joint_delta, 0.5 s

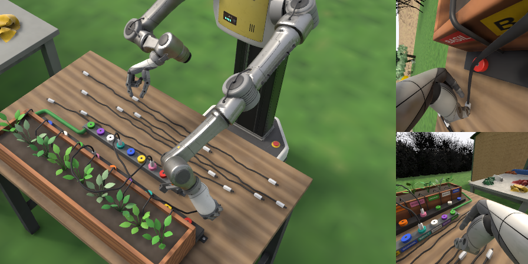R joints 29 36 -54 133 -7 -114 128, 559 -182 141, 50 24 -83, 50 -86 5, 11, tips 15 31 134, 16 70 136, 7 46 80, -11 43 71. L joints 76 16 -101 20 84 -91 73, 737 319 37, -56 2 -83, -39 -89 24, 13, tips 15 -30 134, 16 -71 135, 7 -47 80, -11 -43 72. Torso joints 716. Base. Camera 1375 717 1340, -52 -38 -77, -61 79 2

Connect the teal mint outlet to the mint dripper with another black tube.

R498500500499499501500501t500501499i500500500m500500500r500500500 L504523484552515503529496t501494499i500503500m500500500r500500499 T501 B500500500
